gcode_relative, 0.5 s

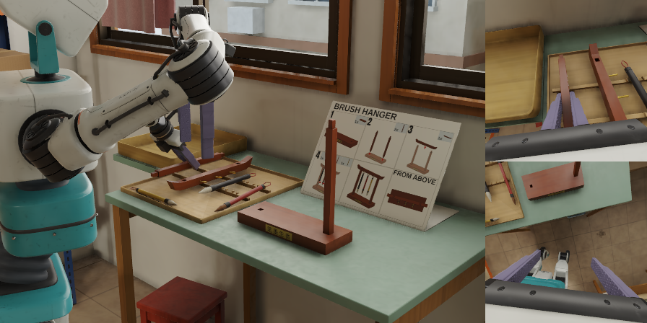R 351 -127 306, 0 0 -100, 0 -100 0, 128. L 563 525 41, 60 23 -77, 37 -93 2, 19. Base. Camera -76 -1360 679, 38 87 -30, 92 -40 -1

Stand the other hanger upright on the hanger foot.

T2 G91 G1 X8.2 Y-75.7 Z65.9 A-19.2 B1.0 C9.1 S0.1
